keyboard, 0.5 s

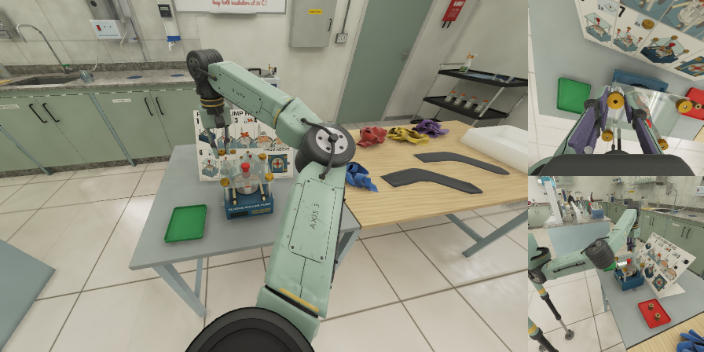R -146 320 516, 0 100 0, 92 0 39, 26. Base. Camera 1311, 0 65 76, 100 0 0

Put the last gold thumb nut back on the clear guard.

> d3 f27 w1 q6 x7
